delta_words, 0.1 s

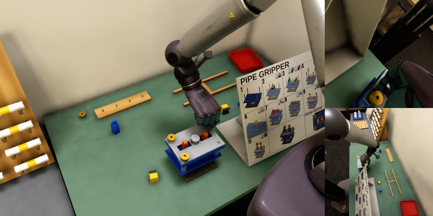R 134 681 573, 0 100 0, 69 0 -72, 16, tips 15 24 124, 16 67 125, 7 43 68, -9 40 60, -21 39 55. Camera 807, 0 73 68, 100 0 0

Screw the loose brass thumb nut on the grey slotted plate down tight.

R right 0 ccw 10 open 1t500500500i499502500m500499503r499500502l500500501
